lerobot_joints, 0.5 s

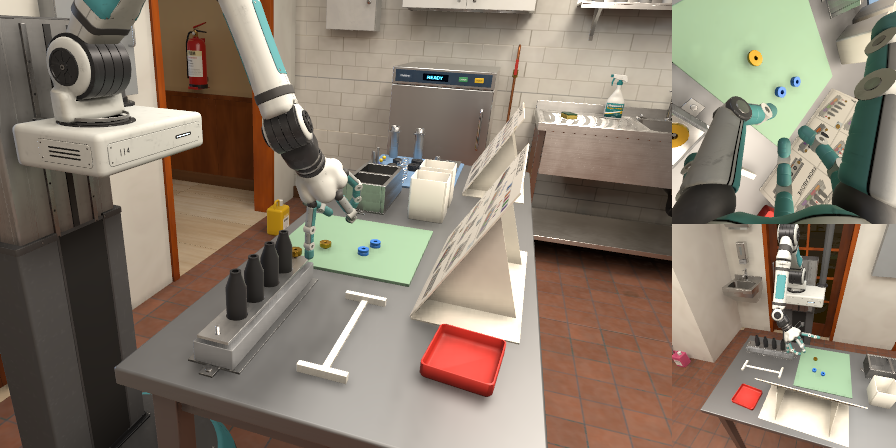R joints 2 32 123 77 40 -71, 535 141 998, 20 62 -76, 98 -7 20, 38, tips 0 -27 147, 113 -37 129, 16 22 147, -16 22 147, -112 -36 129. Torso joints 798. Base. Camera 837 -796 1348, -29 89 -36, 94 33 4
{"j1.pos": 2.3, "j2.pos": 32.4, "j3.pos": 123.5, "j4.pos": 76.8, "j5.pos": 40.4, "j6.pos": -70.8, "grip.pos": 24, "thumb_x.pos": 0.0, "thumb_y.pos": -27.3, "thumb_z.pos": 146.9, "index_x.pos": 112.9, "index_y.pos": -36.8, "index_z.pos": 128.9, "middle_x.pos": 16.0, "middle_y.pos": 21.5, "middle_z.pos": 146.8, "ring_x.pos": -15.8, "ring_y.pos": 22.0, "ring_z.pos": 146.7, "little_x.pos": -112.5, "little_y.pos": -36.4, "little_z.pos": 129.0, "t1.pos": 797.9, "forward.pos": 0.0, "left.pos": 0.0, "turn_left.pos": 0.0}

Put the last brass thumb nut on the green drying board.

{"j1.pos": -1.6, "j2.pos": 21.3, "j3.pos": 129.0, "j4.pos": 62.2, "j5.pos": 34.1, "j6.pos": -50.2, "grip.pos": 24, "thumb_x.pos": 0.0, "thumb_y.pos": -27.3, "thumb_z.pos": 146.9, "index_x.pos": 113.3, "index_y.pos": -36.6, "index_z.pos": 128.5, "middle_x.pos": 16.0, "middle_y.pos": 21.2, "middle_z.pos": 146.8, "ring_x.pos": -15.1, "ring_y.pos": 21.4, "ring_z.pos": 146.7, "little_x.pos": -112.2, "little_y.pos": -36.2, "little_z.pos": 129.3, "t1.pos": 797.8, "forward.pos": -0.2, "left.pos": 0.0, "turn_left.pos": 0.0}
